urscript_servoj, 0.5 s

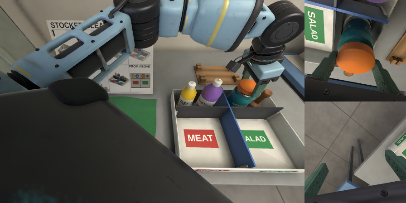R joints 19 116 23 108 -62 93 -153, 407 -433 1087, 0 0 -100, 0 100 0, 110. L joints 127 9 -96 69 97 -69 9, 624 -31 967, 21 -26 -94, 77 63 0, 66. Torso joints 386. Base. Head 40 54. Camera 177 47 1278, 44 38 -81, 65 -76 0
servoj([0.3306, 2.0248, 0.4022, 1.8916, -1.0790, 1.6178, -2.6783]) # right
rq_move(0) # right
servoj([2.2241, 0.1533, -1.6806, 1.2001, 1.6912, -1.2040, 0.1636]) # left
rq_move(101) # left
set_torso([0.386])
set_base([0.000, 0.000, 0.0000])
set_head([0.7015, 0.9499])

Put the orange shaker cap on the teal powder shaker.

servoj([2.2107, 0.1474, -1.6867, 1.2044, 1.6737, -1.1890, 0.1748]) # left
rq_move(124) # left
set_base([0.000, 0.000, 0.0001])
